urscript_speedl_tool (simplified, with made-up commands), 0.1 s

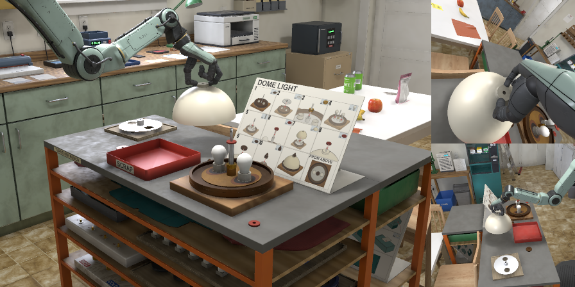R -48 377 1774, -1 100 0, 100 1 6, 20, tips 23 29 129, 23 83 130, 8 54 76, -14 52 68. Base. Camera 606, 0 31 95, 100 1 0

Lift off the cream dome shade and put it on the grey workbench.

speedl(in_tool([0.123, 0.038, 0.129, -0.01, 0.00, 0.05]), a=5)
rq_move(244)
set_thumb([0.000, 0.000, 0.000])
set_index([0.000, 0.000, 0.000])
set_middle([0.000, 0.000, 0.000])
set_ring([0.000, 0.000, 0.000])
set_base([0.000, 0.000, 0.00])
